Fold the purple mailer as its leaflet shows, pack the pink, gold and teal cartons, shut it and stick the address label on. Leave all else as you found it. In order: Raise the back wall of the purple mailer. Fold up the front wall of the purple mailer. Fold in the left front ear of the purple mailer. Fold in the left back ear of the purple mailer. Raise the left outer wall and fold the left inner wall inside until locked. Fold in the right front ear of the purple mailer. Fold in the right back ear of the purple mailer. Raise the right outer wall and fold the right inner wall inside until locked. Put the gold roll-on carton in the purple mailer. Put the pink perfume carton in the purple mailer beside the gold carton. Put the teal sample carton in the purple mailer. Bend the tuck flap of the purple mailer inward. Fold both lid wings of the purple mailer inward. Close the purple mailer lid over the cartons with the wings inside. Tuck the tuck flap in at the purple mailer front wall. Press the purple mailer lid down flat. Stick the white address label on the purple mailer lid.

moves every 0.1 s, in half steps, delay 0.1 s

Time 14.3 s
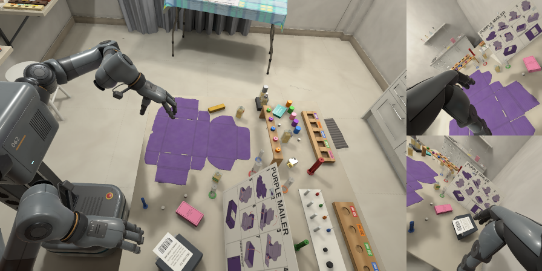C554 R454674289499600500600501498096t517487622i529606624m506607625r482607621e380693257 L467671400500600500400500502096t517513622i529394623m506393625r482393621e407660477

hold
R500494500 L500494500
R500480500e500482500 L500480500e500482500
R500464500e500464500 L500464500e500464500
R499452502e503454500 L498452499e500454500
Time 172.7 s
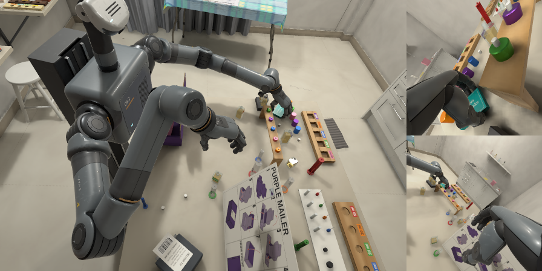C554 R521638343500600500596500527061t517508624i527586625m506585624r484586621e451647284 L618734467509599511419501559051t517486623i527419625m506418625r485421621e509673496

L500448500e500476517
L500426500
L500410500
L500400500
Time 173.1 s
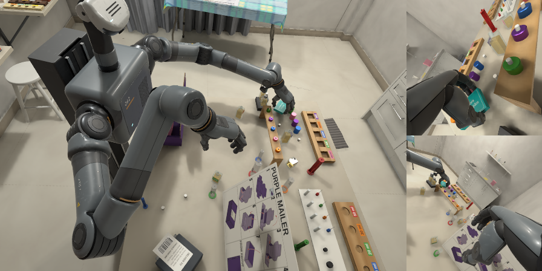C554 R521638343500600500596500527061t517508624i527586625m506585624r484586621e451647284 L618723467509599511419501559051t517486623i527419625m506418625r485421621e509669499

L500396500
L500398500
L501406498
L498430499
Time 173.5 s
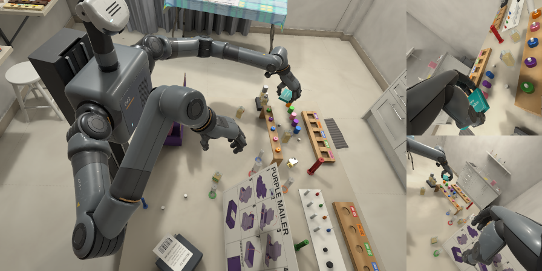C554 R521638343500600500596500527061t517508624i527586625m506585624r484586621e451647284 L618701467509599511419501559051t517486623i527419625m506418625r485421621e510661502

L500454500
L500476500
hold
hold
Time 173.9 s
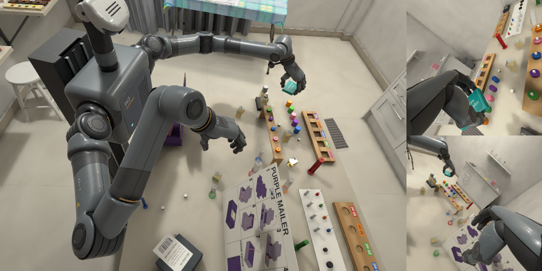C554 R521638343500600500596500527061t517508624i527586625m506585624r484586621e451647284 L618691467509599511420500559051t517486623i527419625m506418625r485421621e511657502

hold
B496500497
B486500488
B472501474
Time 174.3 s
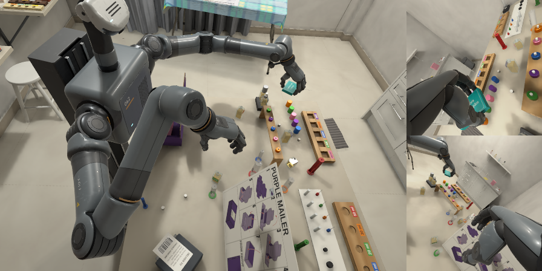C554 R520638343499600500596501526061t517508624i527586625m506585624r484586621e450647284 L618691466509599511420500560051t517486623i527419625m506418625r485421621e511657502

R488496499 L491492498500500500500 B458502460
L488488496 B448502452
B442503450
B442503449
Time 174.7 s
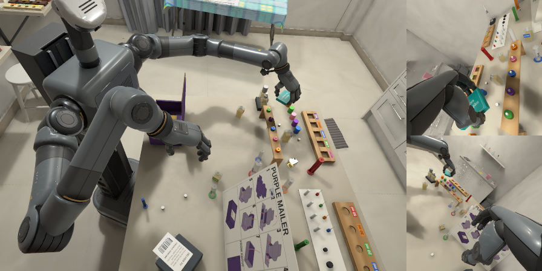C554 R493638337500600500599500515061t517508624i527586625m506585624r484586621e421647286 L604690447509599510428500569051t517486623i527419625m506418625r485421621e505657496

R502500504 B446502452
B453502461
B465501470
B479501482
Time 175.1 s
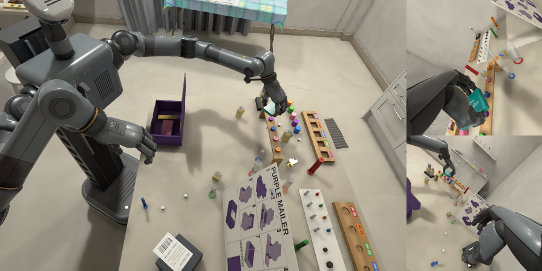C554 R460638335500600500600500501061t517508624i527586625m506585624r484586621e380647295 L586690428511599509438500578051t517486623i527419625m506418625r485421621e494657491

R508502499 L507504500 B492500497
B493500512
B486500527
R501498506 L498500506 B476499542
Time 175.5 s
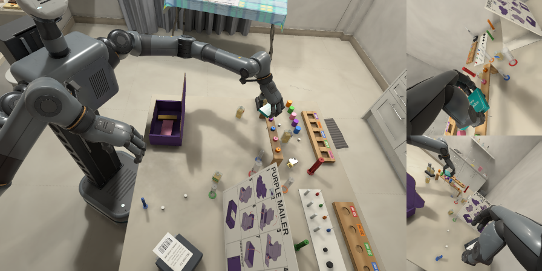C554 R456638336500600500600500500061t517508624i527586625m506585624r484586621e372647298 L583690428511599509439500579051t517486623i527419625m506418625r485421621e490657491

B468499555
L486490512498498499500 B462498564
R494496505 B458497571
L502500501 B456497575
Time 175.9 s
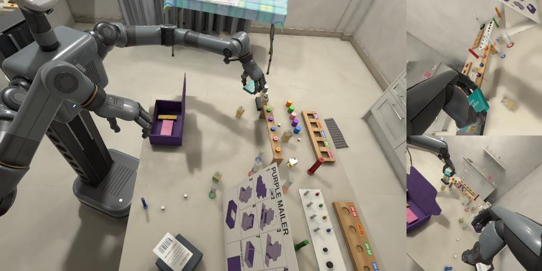C554 R457638358500600500599500517061t517508624i527586625m506585624r484586621e380646304 L566690471509599510425500567051t517486623i527419625m506418625r485421621e468657513

L503502500t499493499r500501500 B456497574
B458497570
B461497564
B467498553
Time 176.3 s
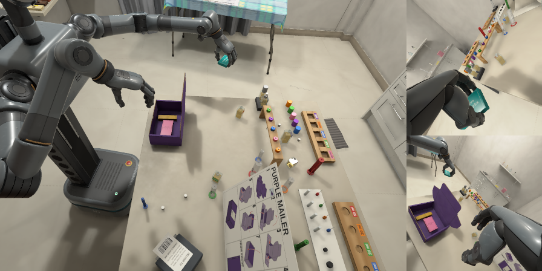C554 R454638385500600500593500538061t517508624i527586625m506585624r484586621e390646316 L535691520507599512413500549051t516486623i527419625m506418625r485422621e430657539

B475499540
R505504494 L506502492t502493500r500501500 B483499526
B492499512
R505502494 L508502493
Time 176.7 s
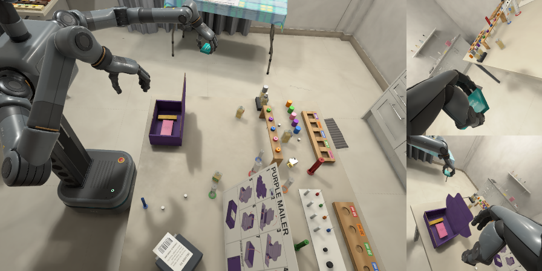C554 R449638398500600500588500548061t517508624i527586625m506585624r484586621e395646324 L515690541505599512408500539051t516486623i527419625m506418625r485422621e404657550

hold
hold
R499500502
hold
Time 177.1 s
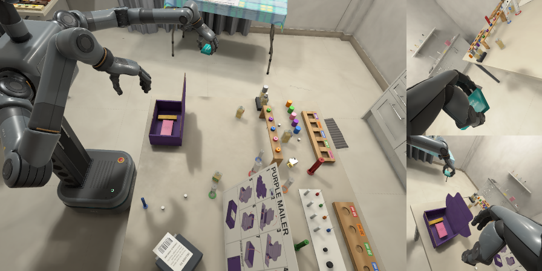C554 R450638397500600500588500548061t517508624i527586625m506585624r484586621e394646324 L517691539505599513408500539051t516486624i527419625m506419625r485423621e404657550

hold
hold
hold
L487500488500504500500 B500500500
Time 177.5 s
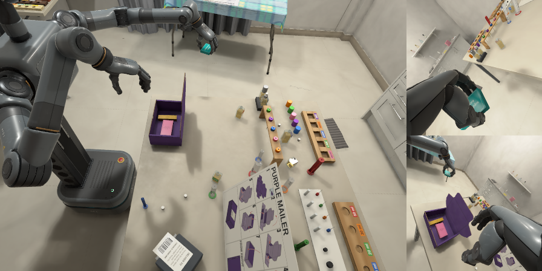C554 R449638398500600500588500548061t517508624i527586625m506585624r484586621e394646324 L516690540505599513408500539051t516486624i527419625m506419625r485423621e404657550

L472500474500508500500
L450500453500516500500
L433500435500522500500
L423502425500524500500
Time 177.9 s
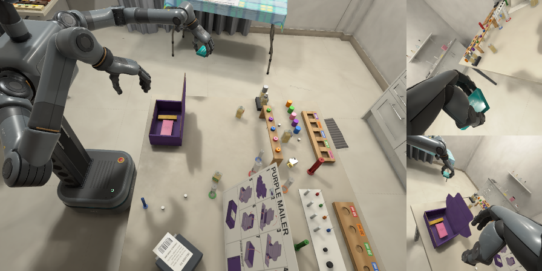C554 R449638398500600500588500548061t517508624i527586625m506585624r484586621e394647324 L509691532507599512412500547051t516486624i527419625m506419625r485423621e400658553

L419502422499526502500
L419502417499526502500
L422502414499528502500
L425502409499530502500
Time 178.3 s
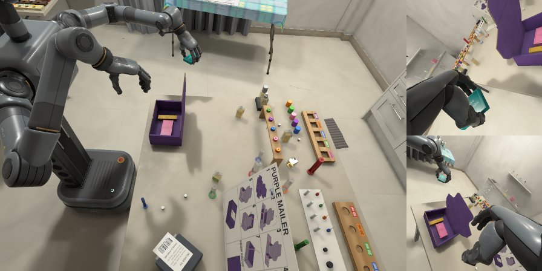C554 R449638398500600500588500548061t517508624i527586625m506585624r484586621e394647324 L491691515509599511422500562051t516486624i527419625m506419625r485423621e389658560

L429504407499530502500
L433504405499530502500
L437502403499532502500e500504500
L441504401499532502500e512506494
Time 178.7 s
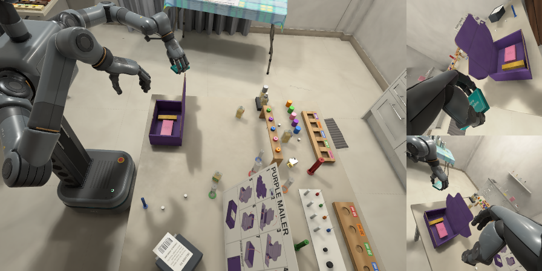C554 R449638398500600500588500548061t517508624i527586625m506585624r484586621e394647324 L476692496511599509438500578051t516486624i527419625m506419625r485423621e385658561

L446504398500532500500
L454504394500534500500
L460502393499534502500
L467502391499534502500
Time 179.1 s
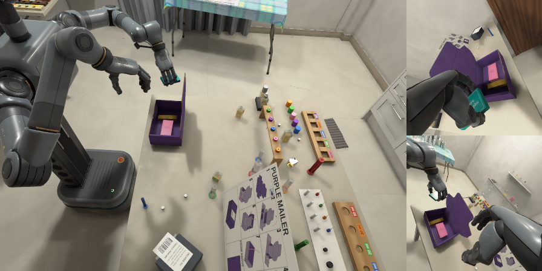C554 R449638398500600500588500548061t517508624i527586625m506585624r484586621e394646324 L465693473513599506459499591051t516486624i527419625m506419625r485423621e390661558

L472504390499536502500
L482504387498536499500
L491506388498536499500
L500516400500532500500
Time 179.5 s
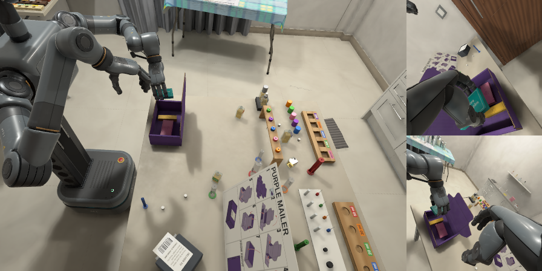C554 R449638398500600500588500548061t517508624i527586625m506585624r484586621e394646324 L459694449514599503485500599051t516486624i527419625m506419625r485423621e403667547

L508532419499526502500
L519556447497518500500
L525578474498508499500
L522588494
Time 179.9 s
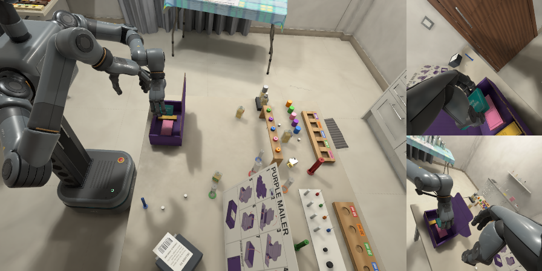C554 R449638397500600500588500548061t517508624i527586625m506585624r484586621e394646324 L461700434513599500501500600051t516486624i527419625m506419625r485423621e413671533

L516586502
L508578503500500500500
L502566501
L497552500
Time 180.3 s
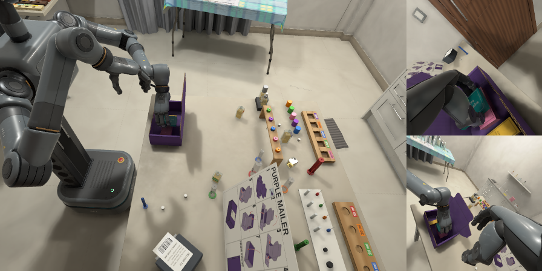C554 R449638398500600500588500548061t517508624i527586625m506585624r484586621e394646324 L465720433513599500502500600051t516486624i527419625m506419625r485423621e411678530

L499538502t502492499r500501500
L499524502
L500514503t501494500i500504500
L500512503500500500500t500498500i500501500m500501500
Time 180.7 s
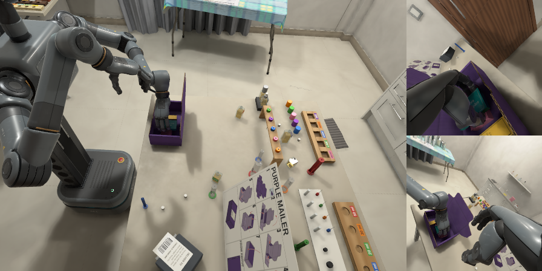C554 R449638398500600500588500548061t517508624i527586625m506585624r484586621e394646324 L465727433514599499502500600051t517486623i527419625m506419625r485423621e410681530

Lt499500500i500499500m500499500r500499500
Lt499501500i500498500m500498500r500498500
Lt499502500i500497500m500497500r500497500
Lt500501500
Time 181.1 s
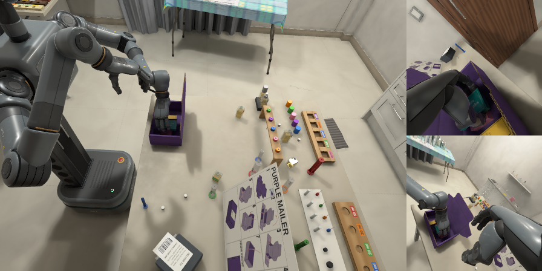C554 R449638398500600500588500548061t517508624i527586625m506585624r484586621e394647324 L465727433514599498503501600053t517488624i527419625m506418625r485422621e409681530

Lt500502500i500496500r500497500
Lt500504500i501493500m500497500r499493500
Li501492500
Li501491500
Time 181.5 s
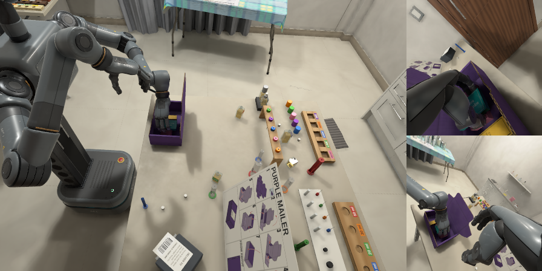C554 R449638398500600500588500548061t517508624i527586625m506585624r484586621e394647324 L465727433514599498503501600058t516491624i527418624m506415625r484417621e409681530

Li501491500
Li501490500
hold
Li501491500
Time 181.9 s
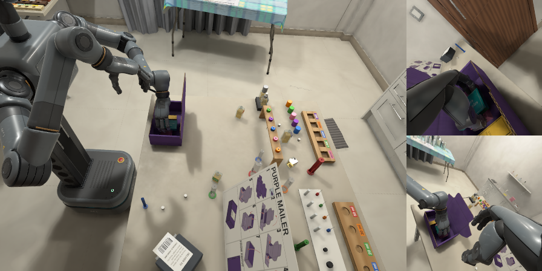C554 R449638398500600500588500548061t517508624i527586625m506585624r484586621e394647324 L465727433514599498503501600062t516493624i527415624m506414624r484414621e409681530

Lt501500500
hold
hold
hold
L500500500
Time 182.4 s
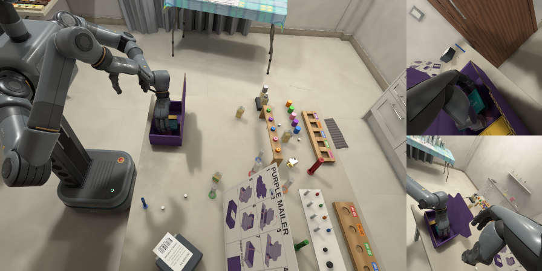C554 R449638398500600500588500548061t517508624i527586625m506585624r484586621e394646324 L465727433514599498503501600064t517493624i527412625m506414624r484414621e409681530

L500486500
L501458498i500499500
L498430499i499505500
L490410500i499506500
